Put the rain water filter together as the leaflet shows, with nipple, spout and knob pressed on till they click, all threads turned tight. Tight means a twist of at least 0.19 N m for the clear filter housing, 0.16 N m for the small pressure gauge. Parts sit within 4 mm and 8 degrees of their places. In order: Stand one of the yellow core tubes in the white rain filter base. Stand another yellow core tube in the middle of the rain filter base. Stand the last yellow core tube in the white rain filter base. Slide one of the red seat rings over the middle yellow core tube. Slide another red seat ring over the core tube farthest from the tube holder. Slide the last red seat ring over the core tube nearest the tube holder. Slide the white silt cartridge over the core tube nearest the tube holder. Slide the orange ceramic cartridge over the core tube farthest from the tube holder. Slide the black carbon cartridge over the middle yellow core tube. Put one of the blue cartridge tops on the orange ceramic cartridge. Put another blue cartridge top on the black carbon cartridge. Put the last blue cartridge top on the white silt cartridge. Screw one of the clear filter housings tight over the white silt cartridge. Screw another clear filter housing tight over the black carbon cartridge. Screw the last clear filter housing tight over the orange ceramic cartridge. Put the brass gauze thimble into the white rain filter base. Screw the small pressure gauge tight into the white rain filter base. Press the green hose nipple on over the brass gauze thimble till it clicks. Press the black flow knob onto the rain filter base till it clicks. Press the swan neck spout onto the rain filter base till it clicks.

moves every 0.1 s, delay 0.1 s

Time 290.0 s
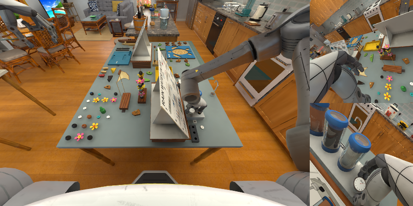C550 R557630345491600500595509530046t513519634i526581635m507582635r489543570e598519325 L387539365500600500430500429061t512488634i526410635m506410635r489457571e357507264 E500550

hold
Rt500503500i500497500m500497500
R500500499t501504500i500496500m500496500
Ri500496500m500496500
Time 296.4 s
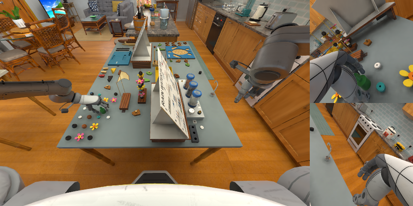C550 R600587334500600500586500550045t514520634i526582636m507582635r489543571e641505270 L410641354514599505407515467046t513480634i525418635m506419635r489457571e355540283 E500550

hold
hold
hold
L500499500
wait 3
L500500499t501496500i500503500m500503500
Lt501495500i500505500m500504500
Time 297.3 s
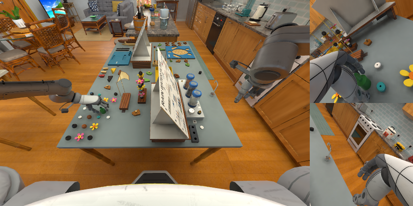C550 R600587334500600500586500550045t514520634i526582636m507582635r489543571e641505270 L410641354514599505407515467046t513480634i525418635m506419635r489457571e355540283 E500550

Lt501495500m500504500
Lt501496500i500505500m500504500
Lt501496500i500504500m500504500
Lt501496500i500505500m500504500
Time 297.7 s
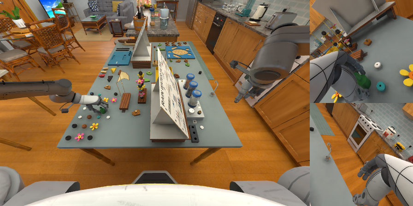C550 R600587334500600500586500550045t514520634i526582636m507582635r489543571e641505270 L410642354514599505407515467035t514475634i525424635m506423635r489457571e355540283 E500550

Lt501496500i500505500m500504500
Lt501496500i500505500m500504500
Lt500501500i500499500m501504500
L500498499t500499500i500501500m501500500
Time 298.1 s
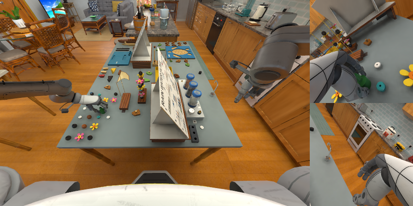C550 R600587334500600500586500550045t514520634i526582636m507582635r489543571e641505270 L410642354514599505407515467027t515472634i526429636m506428635r489457571e355540283 E500550

L499489498500499500500t501493498i499504499m500501499r500500499
L498477497500498500500t501487497i499506498m499503498r500500497
L495464495500495500500t501490498i499505499
L492456492500493500500t501490498m500504499r500500497
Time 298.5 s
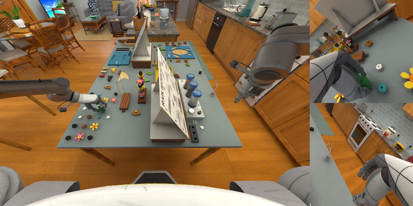C550 R600587334500600500586500550045t514520634i526582636m507582635r489543571e641505270 L409637353514599505407515465025t515471634i525429635m507429635r489457570e354537281 E500550

L490451490500491500500t501490498i499506499r500500497
L489451491500490500500t501489497i499507498r500500497e496472470
L490451491500489500500t501487497m500505498r500500497
L490451491500488500500t501486496i499508498m500506498r500499497
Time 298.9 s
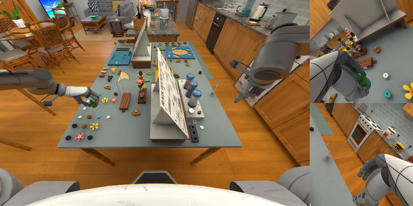C550 R600587334500600500586500550045t514520634i526582636m507582635r489543571e641505270 L405617350513599507413514454025t515470634i525429636m507429635r489457566e352525268 E500550

L490451491500488500500t501486496r500499497
L489451490500489500500t501486496
L488452490499489500500t501487497r500499498
L488453489499489500500t501487497
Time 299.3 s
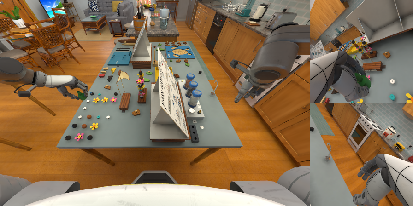C550 R600587334500600500586500550045t514520634i526582636m507582635r489543571e641505270 L400596347511599510422515439024t515470634i526429636m507429635r489456562e350518251 E500550

L487454488500489500500t501487497r500499499
L484456487500490500500t501486496r500498499
L483467485500493500500t501486496
L484480486500495500500t501486496
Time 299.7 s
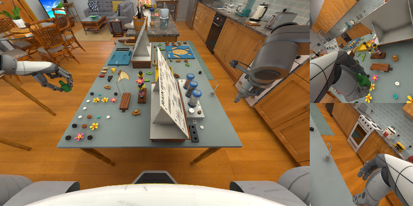C550 R600587334500600500586500550045t514520634i526582636m507582635r489543571e641505270 L394576342509599511433514427024t515470634i525430636m507429635r489454561e350517236 E500550

L490491492t501486496
Lt501487496
Lt501487497
Lt501486497
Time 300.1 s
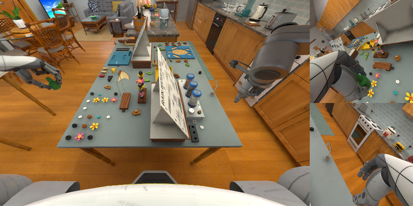C550 R600586334500600500586500550045t514520634i526582636m507582635r489543571e641505271 L389571339509599511437514424024t515470634i525429636m507429635r489453560e351517230 E500550

L500499498t501486497
Lt501486496
Lt501486496 B499499501
Lt501486496 B498495503
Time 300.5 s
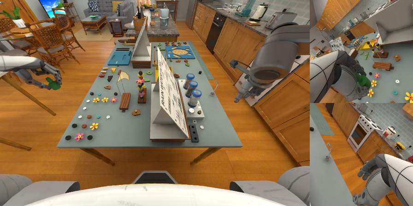C550 R600587334500600500586500550045t514520634i526582636m507582635r489543571e641505271 L389571339509599511436514424024t515470634i525430636m507429635r489453560e351517230 E500550

Lt501487496 B496490506
Lt501487496 B494484509
L504498498500500500500t501486497 B492479512
Lt501486497 B490474515
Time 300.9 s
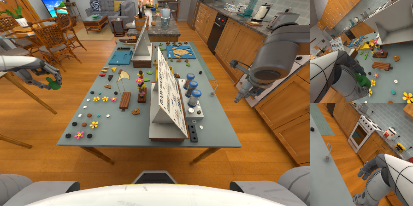C550 R600586334500600500586500550045t514520634i526582636m507582635r489543571e642505270 L390572338509599511436514424024t515470634i525430636m507429635r489453560e351517230 E500550

Lt501486497 B488469518
Lt501486496 B486464521
Lt501486496 B484459524
Lt500486496 B482455527
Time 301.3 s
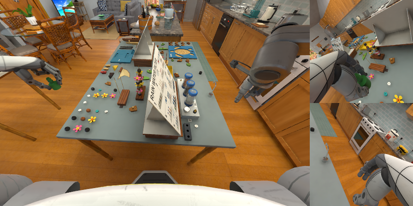C550 R600586334500600500586500550045t514520634i526582636m507582635r489543571e641505270 L390572339509599511436514424024t515470634i525429636m507429635r489453560e351517230 E500550

Lt500487496 B481451529
Lt500487496 B480447531
Lt500486497 B479443533
Lt500486497 B478440535
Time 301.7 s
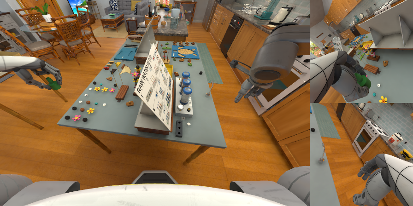C550 R600586334500600500586500550045t514520634i526582636m507582635r489543571e641505271 L390572339509599511436514424024t515470634i525430636m507429635r489453560e351517230 E500550

Lt500486497 B477438536
Lt500486496 B476435538
Lt500486496 B475433539
Lt500486496 B475432540
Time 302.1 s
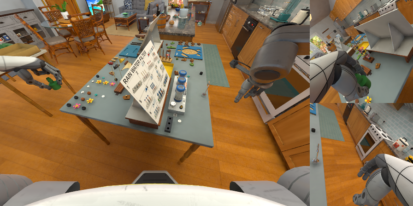C550 R600586334500600500587500550045t514520634i526582636m507582635r489543571e641505271 L390572339509599511436514424024t515470634i525430636m507429635r489453560e351517230 E500550

Lt500487496 B475431540
Lt500487496 B474430541
Lt500487497 B474430541
Lt500486497 B474430541
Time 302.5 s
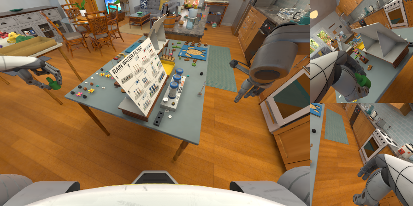C550 R600586334500600500586500550045t514520634i526582636m507582635r489543571e641505271 L389571339509599511436514424024t515470634i525430636m507429635r489453560e351517230 E500550

Lt500486497 B475431540
Lt500486496 B475432540
Lt500486496 B476433539
Lt500486496 B476435538
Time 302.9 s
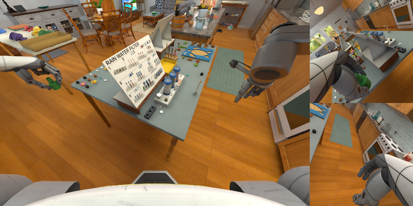C550 R600586334500600500586500550045t514520634i526582636m507582635r489543571e641505271 L389571339509599511436514424024t515470634i525430636m507429635r489453560e351517231 E500550

Lt500486497 B477437537
Lt500487497 B478440535
Lt500486496 B479444533
Lt500486496i500507498 B480447531
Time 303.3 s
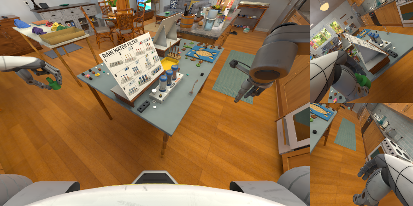C550 R600587334500600500586500550045t514520634i526582636m507582635r489543571e640505271 L389571339509599511436514424024t515470634i525430636m507429635r489453560e350517231 E500550

Lt500486496 B481451529
Lt500487496i499507498 B483455526
Lt500487496 B484459524
Lt500486496 B486464522
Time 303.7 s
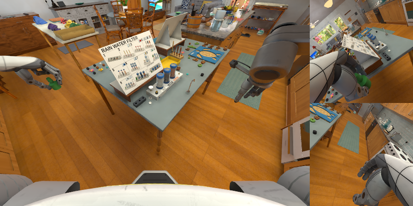C550 R600587334500600500586500550045t514520634i526582636m507582635r489543571e640505271 L389571339509599511436514424024t515470634i526430635m507429635r489453560e350517231 E500550

Lt500486496 B488469519
Lt500486497 B490474515
Lt500486497 B491479512
Lt500486497 B493484509
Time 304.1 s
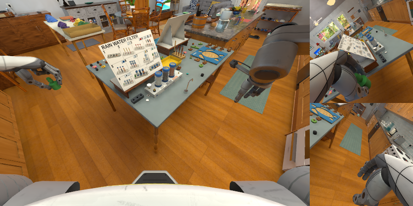C550 R600587334500600500586500550045t514520634i526582636m507582635r489543571e640505271 L389571339509599511436514424024t515470634i526430635m507429635r489453560e350517231 E500550

Lt500486496 B496489507
Lt500486496 B498495503
Lt500486496
Lt500487496
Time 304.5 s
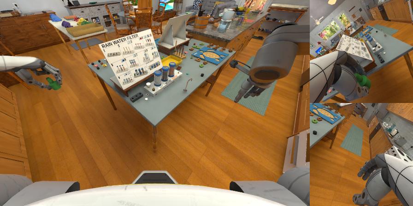C550 R599587334500600500586500550045t514520634i526582636m507582635r489543571e640505271 L389571339509599511436514424024t515470634i526430635m507429635r489453560e350517231 E500550

Lt500487496
Lt500486496
Lt500486497
Lt500487497
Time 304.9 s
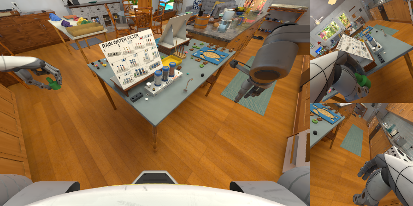C550 R600586334500600500586500550045t514520634i526582636m507582635r489543571e641505270 L389572339509599511436514424024t515470634i526430635m507429635r489453560e351517230 E500550

Lt500486497
Lt500486496
L500499499t500486496
Lt500486496
Lt500487496 B502497500
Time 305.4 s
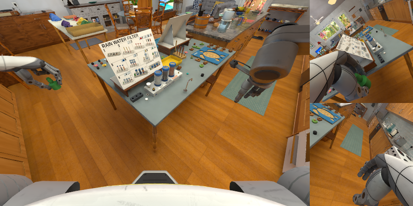C550 R600587334500600500586500550045t514520634i526582636m507582635r489543571e641505271 L389571339509599511436514424024t515470634i526430635m507429635r489453560e351517230 E500550

Lt500487496 B506489500
Lt501486497 B511478500
Lt501486497 B516468501
Lt501486497 B520460501
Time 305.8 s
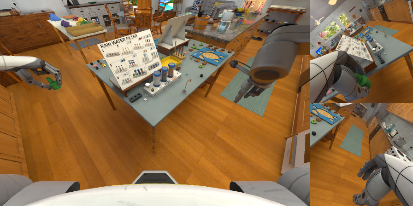C550 R600586335501600500586500550045t514520634i526582636m507582635r489543571e643505271 L390572339510599511436515424024t515470634i526430635m507429635r489453560e353517231 E500550

Lt501486496 B524452500
Lt501486496 B527446500
Lt501486496 B529443501
Lt501487497 B530442501
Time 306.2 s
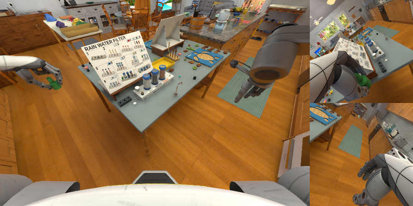C550 R600587334500600500587500550045t514520634i526582636m507582635r489543571e641505271 L390571339509599511436514424024t515470634i526430635m507429635r489453560e351517231 E500550

Lt501487497 B530441501
Lt501487497 B529443501
Lt501486496 B527447501
Lt501486496 B525452500
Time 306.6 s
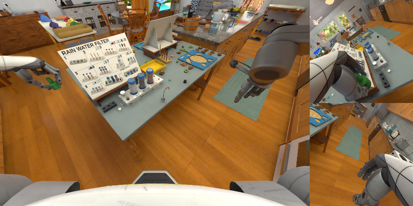C550 R600587334500600500586500550045t514520634i526582636m507582635r489543571e640505270 L389571339509599511436514424024t515470634i526430635m507429635r489453560e350517230 E500550

Lt501486496 B521459500
Lt501487497 B516467500
Lt501487497 B511477500
Lt501487497m499505499 B507487500
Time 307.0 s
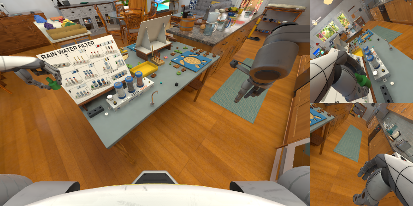C550 R599587334500600500586501550045t514520634i526582636m507582635r489543571e640505270 L389571338509599511436514424024t515470634i526430635m507429635r489453560e350517229 E500550

Lt501486496
Lt501486496
Lt501486496m500505498
Lt501487497
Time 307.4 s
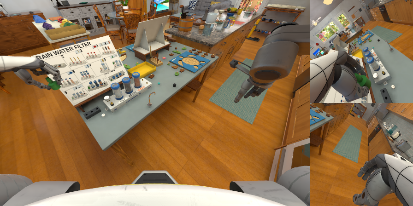C550 R599586334500600500586500550045t514520634i526582636m507582635r489543571e640505270 L389571338509599511436514424024t515470634i526430635m506429635r489453560e350517230 E500550

Lt501487497
Lt501487497
Lt501487496
Lt501487496
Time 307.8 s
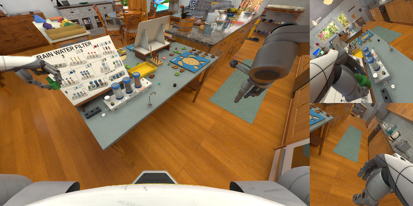C550 R600587334500600500586500550045t514520634i526582636m507582635r489543571e640505271 L389571339509599511436514424024t515470634i526430635m506430635r489453560e350517230 E500550

Lt501487496
Lt500487497
L506500502500499500500t500487497
L517501509500496500500t500487497
